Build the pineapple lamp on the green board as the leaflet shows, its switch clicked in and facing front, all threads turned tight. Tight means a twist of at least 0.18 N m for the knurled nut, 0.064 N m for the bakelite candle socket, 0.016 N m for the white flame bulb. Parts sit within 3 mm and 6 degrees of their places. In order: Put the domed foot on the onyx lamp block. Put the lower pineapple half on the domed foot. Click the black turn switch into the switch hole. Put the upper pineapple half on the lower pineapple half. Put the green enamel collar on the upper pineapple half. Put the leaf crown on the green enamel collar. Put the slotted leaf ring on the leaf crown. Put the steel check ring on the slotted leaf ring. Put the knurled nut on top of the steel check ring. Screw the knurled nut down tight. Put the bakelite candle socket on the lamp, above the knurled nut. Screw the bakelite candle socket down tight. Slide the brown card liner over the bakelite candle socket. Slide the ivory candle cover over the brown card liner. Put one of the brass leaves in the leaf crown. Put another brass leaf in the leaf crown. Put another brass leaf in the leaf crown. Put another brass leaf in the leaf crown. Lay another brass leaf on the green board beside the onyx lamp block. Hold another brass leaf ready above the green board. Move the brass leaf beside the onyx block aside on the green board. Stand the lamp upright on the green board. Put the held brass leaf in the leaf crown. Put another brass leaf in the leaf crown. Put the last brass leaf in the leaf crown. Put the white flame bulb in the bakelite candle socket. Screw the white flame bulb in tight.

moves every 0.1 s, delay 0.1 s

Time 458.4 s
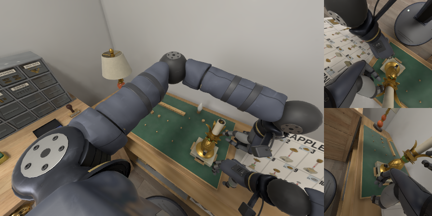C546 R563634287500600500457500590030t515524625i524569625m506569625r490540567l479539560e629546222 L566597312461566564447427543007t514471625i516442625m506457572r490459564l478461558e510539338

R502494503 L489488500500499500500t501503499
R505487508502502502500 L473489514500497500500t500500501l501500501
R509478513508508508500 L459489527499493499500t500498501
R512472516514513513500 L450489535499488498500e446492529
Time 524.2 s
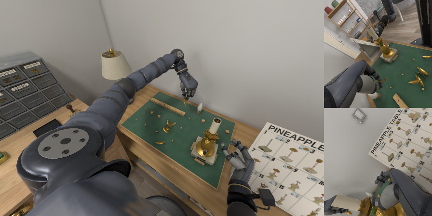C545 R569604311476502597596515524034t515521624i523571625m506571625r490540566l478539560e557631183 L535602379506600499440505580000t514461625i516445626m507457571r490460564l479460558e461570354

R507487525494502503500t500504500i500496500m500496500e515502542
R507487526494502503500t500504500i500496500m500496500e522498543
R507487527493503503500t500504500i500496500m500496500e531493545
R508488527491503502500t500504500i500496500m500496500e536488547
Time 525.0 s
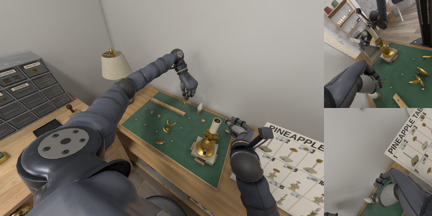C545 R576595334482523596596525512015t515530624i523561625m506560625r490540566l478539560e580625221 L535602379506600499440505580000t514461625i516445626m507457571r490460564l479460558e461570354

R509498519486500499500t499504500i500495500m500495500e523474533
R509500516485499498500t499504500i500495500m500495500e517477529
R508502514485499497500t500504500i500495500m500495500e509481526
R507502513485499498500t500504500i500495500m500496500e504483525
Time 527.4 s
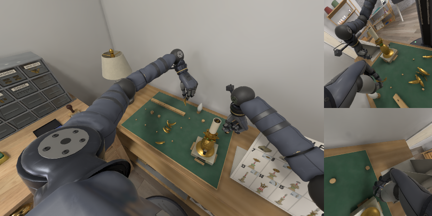C545 R582620338464593496593536497000t515541624i524551625m507550625r490541561l479540555e599576263 L535602379506600499440505580000t514461625i516445626m507457571r490460564l479460558e461570354

R498515493486495504500e490489512
R498515493486494504500e488491512
R497516493487494504500e486493513
R497516494488495503500e484493513
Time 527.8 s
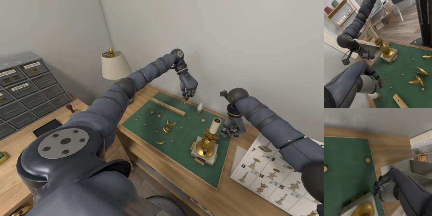C545 R581627334459587473591542497000t515541624i524551625m507550625r490541561l479540555e595571268 L535602379506600499440505580000t514461625i516445626m507457571r490460564l479460558e461570354

R497517494489495503500e482496514
R496518496493496502500
R495519498497498501500
R495518499
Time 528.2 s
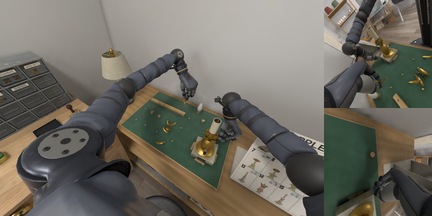C545 R579634332458581459589545496000t515541624i524550625m507550625r490541561l479540555e588570273 L535602379506600498440505580000t514461625i516445626m507457571r490460564l479460558e461570354

R496516499
R497512499
R497508500
R498504500
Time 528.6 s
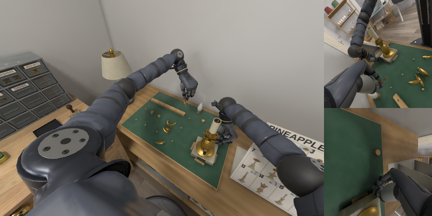C545 R578641331458581459589545496000t515541624i524550625m507550625r490541561l479540555e585574273 L535602379506600498440505580000t514461625i516445626m507457571r490460564l479460558e461570354

hold
hold
hold
R500500500499500500500
hold
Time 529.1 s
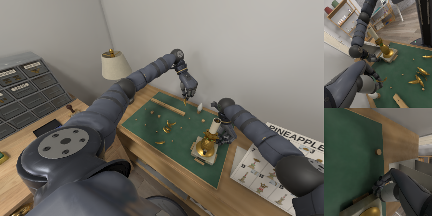C545 R577641331458581459589545496000t515541624i524551625m507550625r490541561l479540555e585574273 L535602379506600498440505580000t514461625i516445626m507457571r490460564l479460558e461570354

hold
hold
hold
R499500498
R498500496
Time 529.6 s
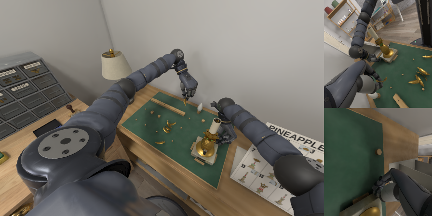C545 R577641331458580458589545496000t515541624i524551625m507550625r490541561l479540555e584574274 L535602379506600498440505580000t514461625i516445626m507457571r490460564l479460558e461570354

R498500495
R497500495500500500500
R497500495
R497500495
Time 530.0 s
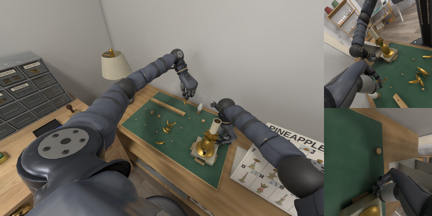C546 R577641330458581459590544496000t515542624i524551625m507551625r490541561l479540555e586575272 L535602379506600498440505580000t514461625i516445626m507457571r490460564l479460558e461570354

R496500495
R496500495
R496501495
R497500496t501508497i499495499m499494498
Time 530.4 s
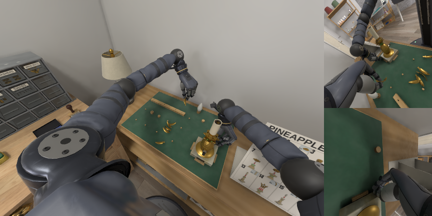C546 R576641329458581459590544496000t515542624i524551625m507552626r490541561l479540555e587575271 L535602379506600498440505580000t514461625i516445626m507457571r490460564l479460558e461570354

Rt502514494i498492497m499491495r500501498l500501499
R497500496t502516494i498491497l500501498
R497500495r500501497
Rt502514494l500501498
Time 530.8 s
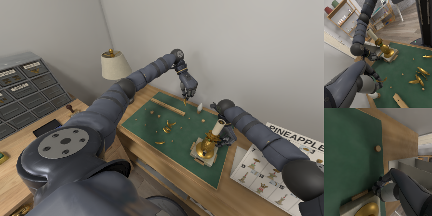C546 R576641328458581459590544496000t515544623i524550625m508552626r490542559l478541554e588575271 L535602379506600498440505580000t514461625i516445626m507457571r490460564l479460558e461570354

R497501496t501511495i497493497m498491496r499501498
Ri497494497m498492496
Rt502514494i497492496m497490495
Rt501511496i498494497m498492496r500501498l500500499
Rt501502499i499498499m499496498l500501498
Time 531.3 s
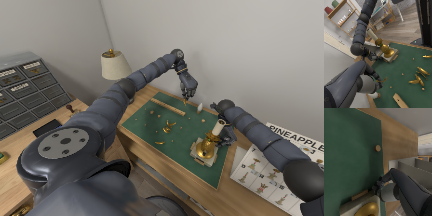C546 R576641328458581459590544496000t515544623i524550625m507552626r490543557l478542552e589575270 L535602379506600498440505580000t514461625i516445626m507457571r490460564l479460558e461570354

Rt501500500i500499500m499497499r501500500l501500500
R497499496t500500499r500499502l501499502
R499497499t500504498i499497499m499495498r500499504l501498503
R502494503500500500500t501511496i498494497m499491496
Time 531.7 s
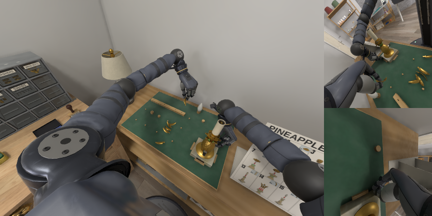C546 R575641328458581459590544497000t515543623i524551626m507553626r490543556l478542551e588575270 L535602379506600498440505580000t514461625i516445626m507457571r490460564l479460558e461570353

R505490510503500500500t502515495i497492497m499489495r499500500l500500501
R506489518505501500500i498492497r500501498l500501499
R506489523507501499500l500501498
R505490525509500498500r500501498
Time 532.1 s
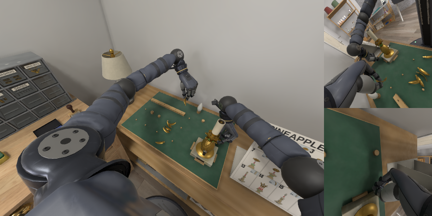C545 R577638333458582462590545498000t515544623i523550625m506550625r490542558l478541553e586573273 L535602379506600499440505580000t514461625i516445626m507457571r490460564l479460558e461570354

R504488526512500498500t502510496i498494498m499493497r500501498l500501498
R504487526514501499500t501501499i499499499m500498499r500501498l500501498 L500499498
R505485526515501499500t501499499i499499499m500499499r500499500l501500500e505490501 L500498494500501500500
R505483525516500498500r500499502l501499502e511489496 L500496489501502500500
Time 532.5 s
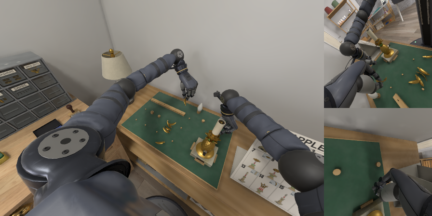C545 R579633345460588476590542504000t515544623i524550625m506550626r490544556l478542550e585570275 L535602379506600498440505580000t514461625i516445626m507457571r490460564l479460558e461570354

R505479521517500498500i500499500r500498503l501498503 L501494482503506500500
R506474516518500498500t501502500r500499503l500499503 L501492477505510501500
R507470510519500498500l500499502 L502491473506514501500
R507467504519500497500r500500502 L502491473507517501500
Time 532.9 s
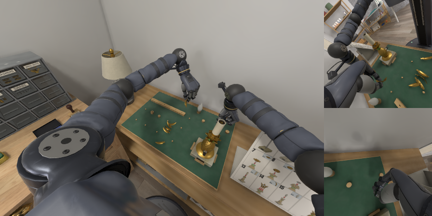C546 R582624355462593499592537514000t515542623i524550625m506551625r490542559l479541553e592565272 L536600372505600502448501585000t514461625i516445626m507457571r490460564l479460558e459570354

R505465500518499495500 L501493476507518500500
R501464496517498493500m500498499 L500494479507518499500
R496467492516497490500i499498499l500500501e522486482 L500494480507518499500
R492470490514496488500t500502499 L500494481507518499500
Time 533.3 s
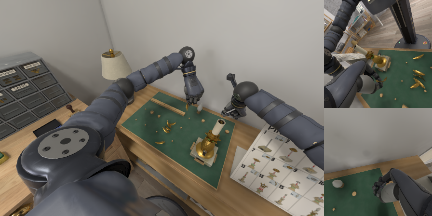C545 R584609357469592524594525525000t515542623i524550626m506551625r490542560l478540554e604562263 L536597362507599512471491595000t514461625i516445626m507457571r490460564l479460558e460570354

R490473486511496486500t500503499 L500494481507518498500e500487503
R490474482509495485500 L500494482507517498500e498485503
R491475479509494485500t501503500 L499494482507517498500e499493501
R492476476509493485500 L500494481506518497500e499493501
